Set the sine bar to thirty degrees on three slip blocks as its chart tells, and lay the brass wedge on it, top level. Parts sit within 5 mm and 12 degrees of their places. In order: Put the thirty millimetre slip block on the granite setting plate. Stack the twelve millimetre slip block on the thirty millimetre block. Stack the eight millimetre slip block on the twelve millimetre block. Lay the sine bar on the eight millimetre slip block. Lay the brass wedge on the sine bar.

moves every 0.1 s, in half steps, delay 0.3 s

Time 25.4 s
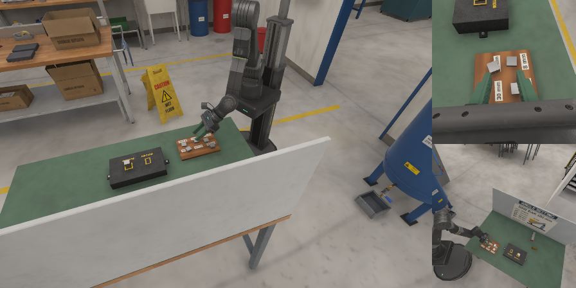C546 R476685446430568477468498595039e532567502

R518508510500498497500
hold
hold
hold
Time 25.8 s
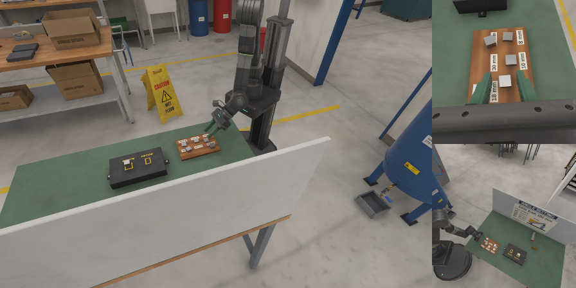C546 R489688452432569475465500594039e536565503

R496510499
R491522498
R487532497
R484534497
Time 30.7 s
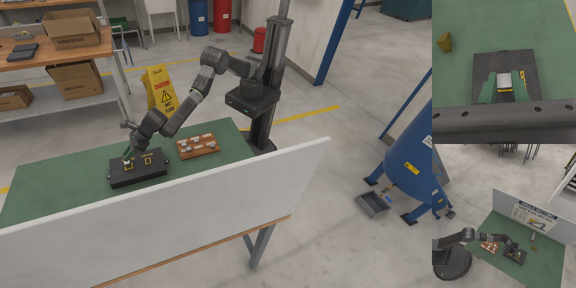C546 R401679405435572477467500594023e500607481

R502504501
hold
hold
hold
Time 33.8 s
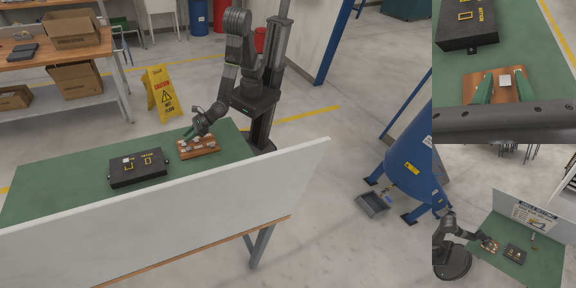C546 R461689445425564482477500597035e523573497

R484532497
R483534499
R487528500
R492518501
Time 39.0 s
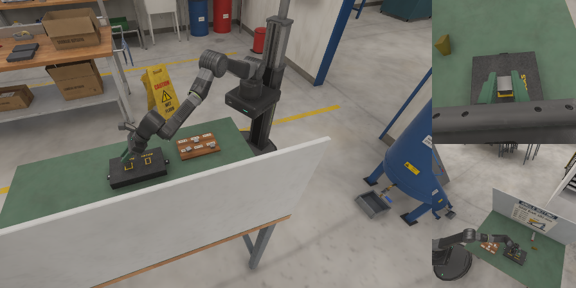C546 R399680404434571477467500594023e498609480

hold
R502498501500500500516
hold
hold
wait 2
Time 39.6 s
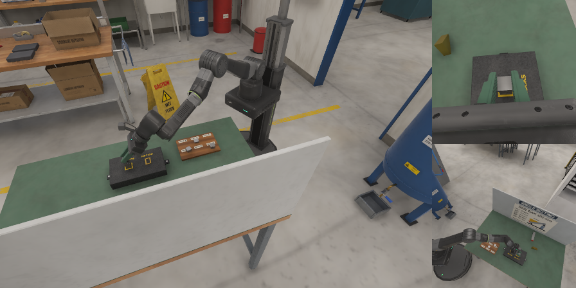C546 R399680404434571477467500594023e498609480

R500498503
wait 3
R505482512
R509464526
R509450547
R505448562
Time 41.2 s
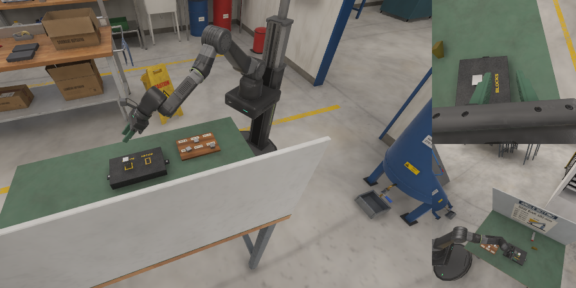C546 R400664423434571476467500594039e502588494

hold
B501497504
B503491511
B505483518
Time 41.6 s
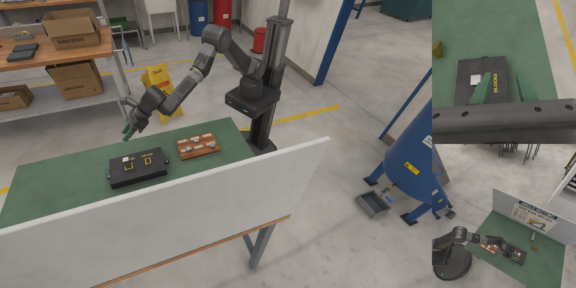C546 R400664423434571477467500594039e502588494

B507477525
B509471533
B512465540
B514459547
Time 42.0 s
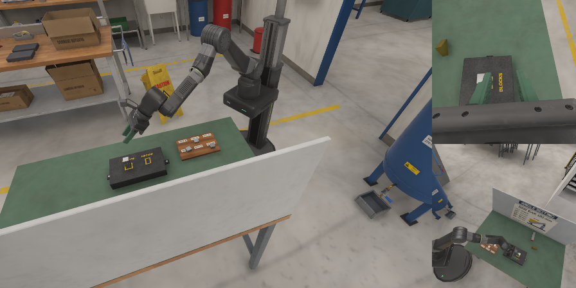C546 R401664419434571474463500593039e501588494

B516454552
B517450558
B519446563
B521442567
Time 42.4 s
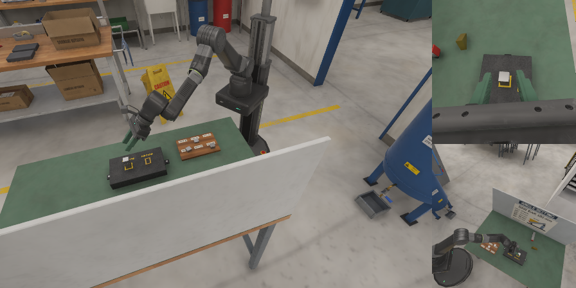C546 R407664406438571466452500588039e496588493

B523438571
B524436574
B524434576
B525433577
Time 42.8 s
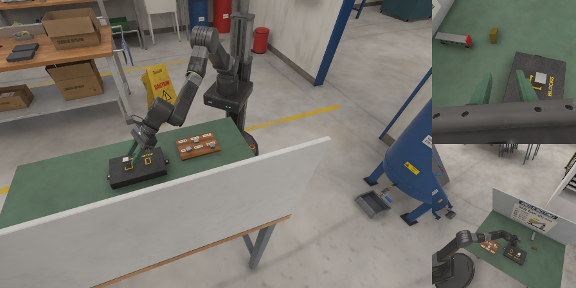C546 R418664389446571455436500577039e489588491

B525432578
B525432578
B525433578
B525435577
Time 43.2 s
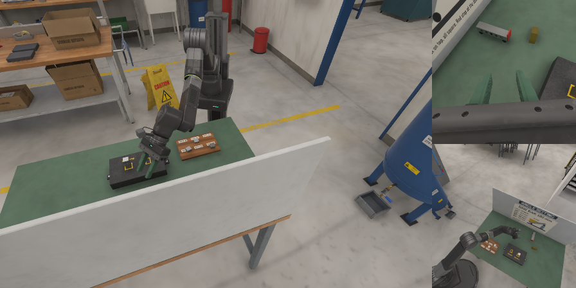C546 R435664371458571443420500560039e481588487

B524436574
B522439571
B521442567
B519446563
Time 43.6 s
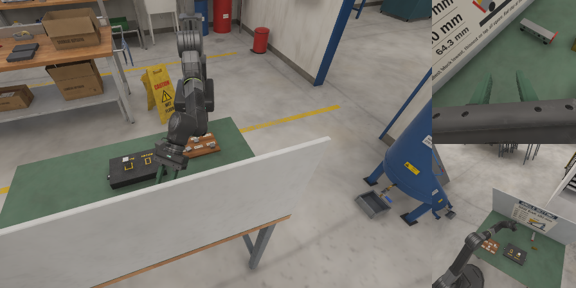C546 R456664357472571435408500539039e474588480

B518449558
B516454552
B514460546
B511465540
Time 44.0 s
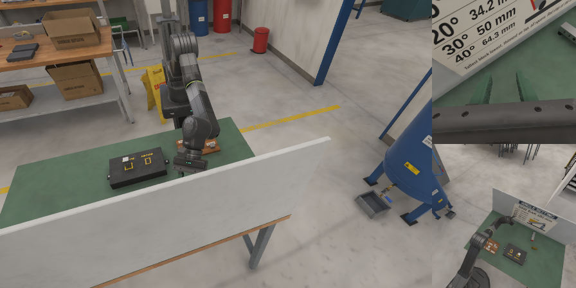C546 R477664349486571431402500520039e469588474

B509471533
B507477526
B505484519
B503491511
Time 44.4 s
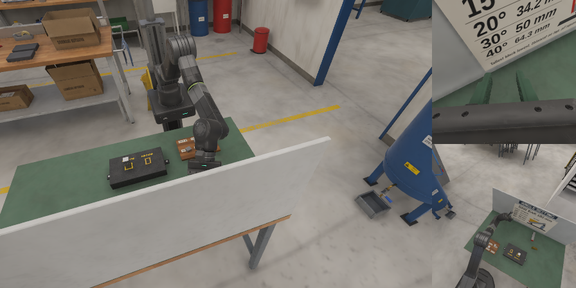C546 R491664346495571430400500507039e467588469

hold
hold
hold
hold
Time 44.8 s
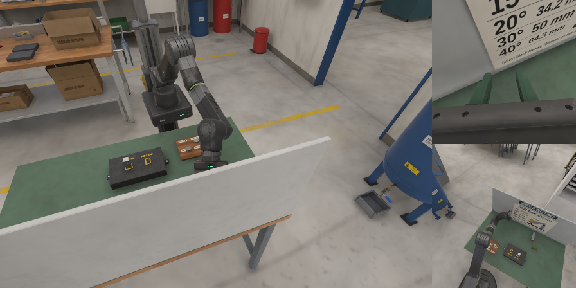C546 R496664346499571430400500502039e466588466

R477502496495498503508
R451504490489496504500
R426508485486494504500
R411512482486490504500
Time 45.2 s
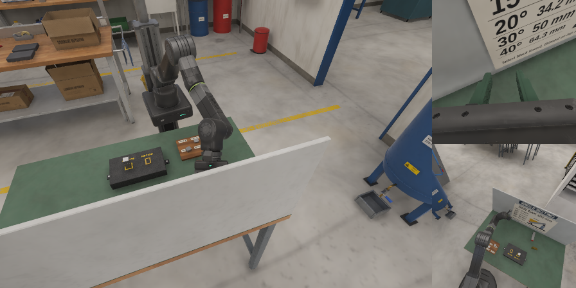C546 R496664346499571429400500502039e466588466

R403518481486488501500
R402520480488484498500
R402524482494482495500
R405520482495484493500
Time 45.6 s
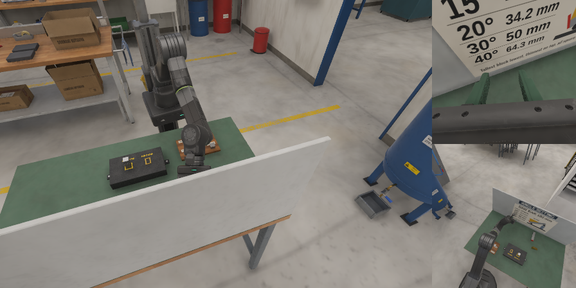C546 R479667342501563423400497497047e458586464

R434510485497488495500e432508479
R463508494500492497500e441506483
R475510502504494498500
R479506500503494497500
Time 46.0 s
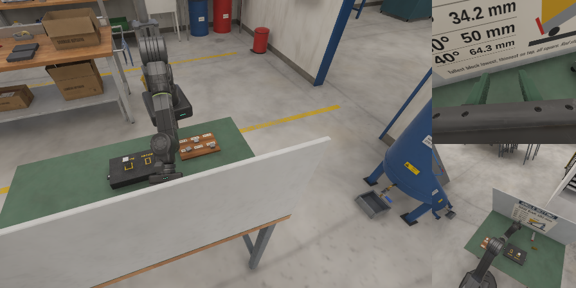C546 R459671337512559420401500485047e442586459

R479504497
R479502497500496497500
R477504499500494497500
R476504498
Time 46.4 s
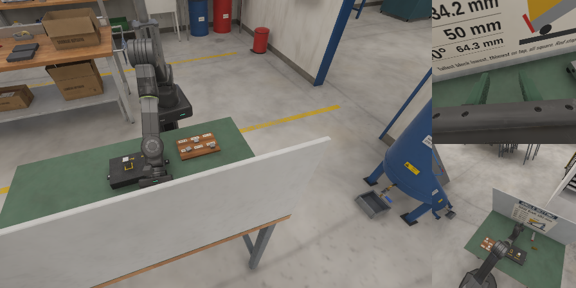C546 R453673336516561422402502481047e433587456

R456510494504492498500
R427518487508486497500
R401526487513484498500
R400528485516482500500
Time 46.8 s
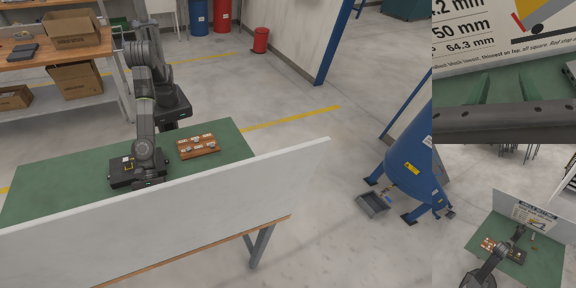C546 R448675335520561423403503477047e430588455

R400530488517484504500
R401530489518488510500
R411526490518490513500
R421522491518494516500
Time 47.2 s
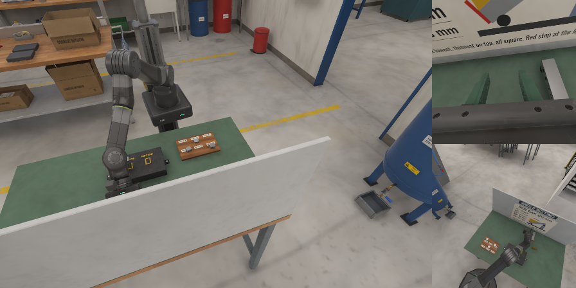C546 R428681331529568433406507466047e414595451

R439518495515498513500
R457512498509500511500
R476504501505500507500
hold
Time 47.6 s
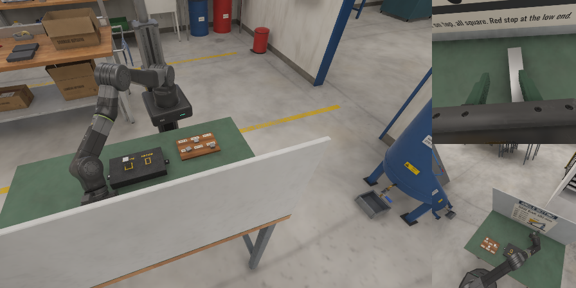C546 R409687328525579444408502461047e401605446

hold
R502498501500500500500
hold
hold
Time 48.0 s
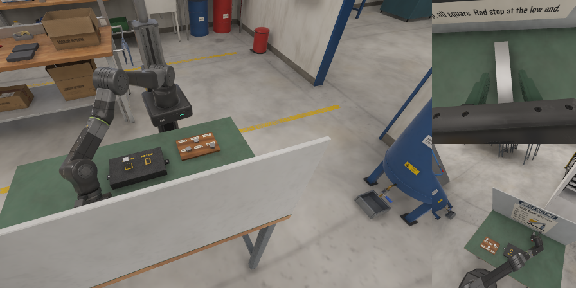C546 R404688328522582447408500461047e399609445

R504506498
R508520494
R509536489
R508542488
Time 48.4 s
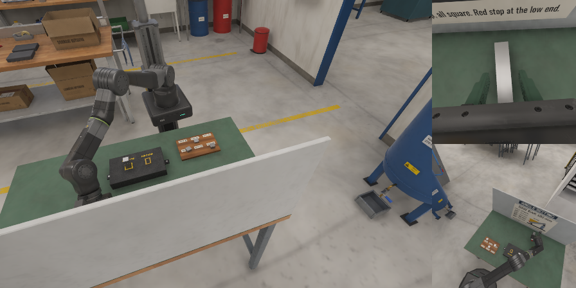C546 R404688328522582447408500461047e399609445

R506536490
R505526494
R503512497
hold
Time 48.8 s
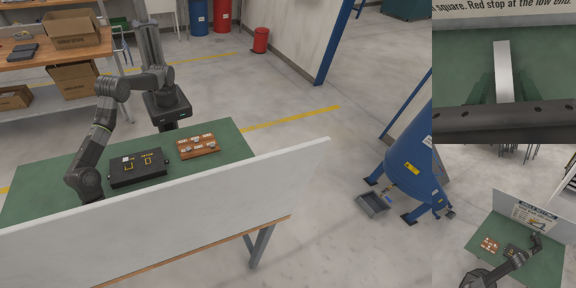C546 R406697325522582447408500461047e399615442

hold
hold
hold
R503498503
R505496504
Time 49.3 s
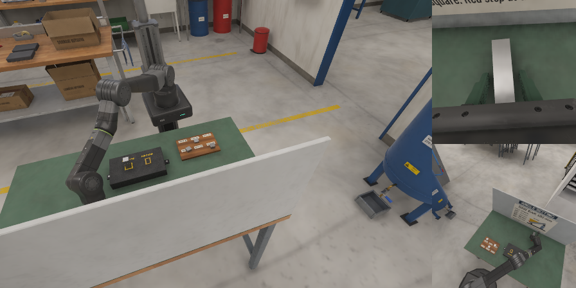C546 R406699324522582447408500461047e399619441

hold
hold
hold
R502498501500500500460
R502498501500500500460
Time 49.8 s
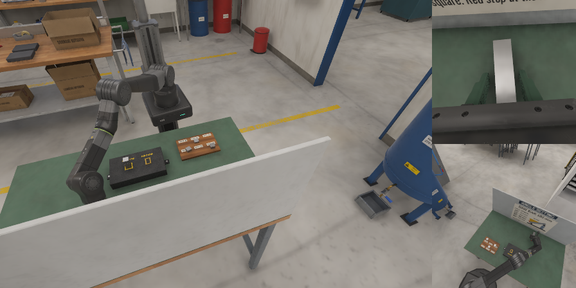C546 R407699324522582447408500461047e399618441

R500498503500500500460
hold
hold
R502496504500500500468
hold
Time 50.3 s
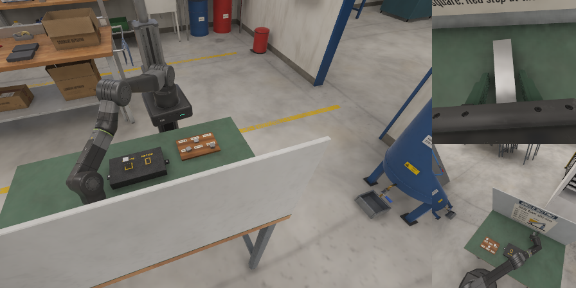C546 R407699324522582447408500461047e399619441

hold
R502492504
R502478504497504497500
R502460507494510495500
R503446515491520489500
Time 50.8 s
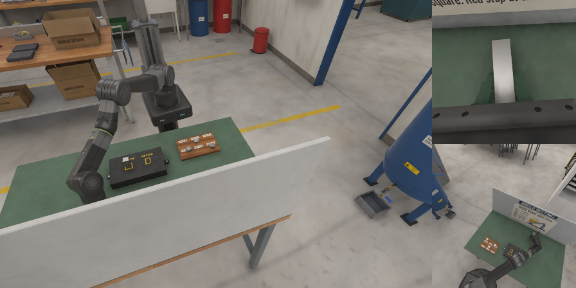C546 R407699324522582447408500461028e399618441

R504440527489526485500
R504444535489530485500
R505450541490532487500
R507458548492532488500
